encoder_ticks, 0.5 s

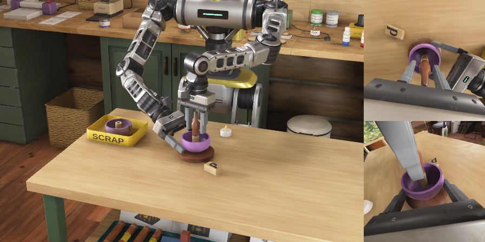R joints 43 14 -51 67 -94 38 -53, 571 53 36, 36 82 -43, 92 -40 0, 92. L joints 80 7 -77 49 -106 92 -161, 577 70 98, 0 0 -100, -36 -93 0, 44. Torso joints 435. Camera 2099 496 815, -87 -27 -40, -30 96 0
2536,2211,1469,2814,977,2482,1447,92,2955,2130,1177,2600,846,3096,215,44,435

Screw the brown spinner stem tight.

2537,2208,1462,2802,969,2485,1448,92,2948,2124,1196,2590,829,3104,711,44,435
